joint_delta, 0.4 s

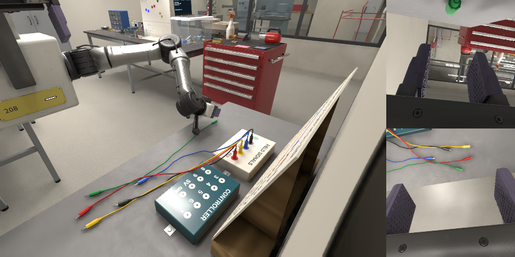R joints 123 14 -81 81 -83 102 -111, 521 -11 429, 42 0 -91, 0 -100 0, 94. L joints 104 58 -127 99 49 -106 -48, 511 533 67, 0 87 -50, -100 0 0, 44. Torso joints 255. Camera 961 -95 481, -56 62 -55, 75 67 0

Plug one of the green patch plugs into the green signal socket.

L468489500485486531511475
